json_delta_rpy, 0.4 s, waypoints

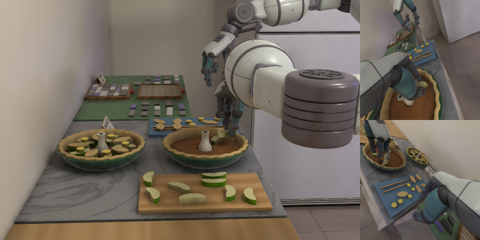R 595 -528 144, 0 0 -100, 87 49 0, 27, tips 21 25 153, 22 91 155, 9 55 93. L 601 -200 76, -1 0 -100, -26 97 0, 7, tips 21 -39 153, 24 -76 155, 9 -55 82. Camera 825 1078 513, -6 -95 -30, -100 6 0

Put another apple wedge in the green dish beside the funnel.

{"right": {"position": {"x": 0.1, "y": -0.1, "z": -0.1}, "thumb": {"thumb_x": 0.1, "thumb_y": 0.1, "thumb_z": 0.0}, "index": {"index_x": -0.1, "index_y": -0.2, "index_z": 0.0}, "middle": {"middle_x": 0.0, "middle_y": 0.0, "middle_z": 0.1}}, "left": {"position": {"x": 0.1, "y": 1.5, "z": -19.9}, "grip": 0.00, "thumb": {"thumb_x": 0.5, "thumb_y": -5.1, "thumb_z": -1.3}, "index": {"index_x": 0.4, "index_y": 4.7, "index_z": -1.3}, "middle": {"middle_x": 0.0, "middle_y": 0.5, "middle_z": 0.6}}}
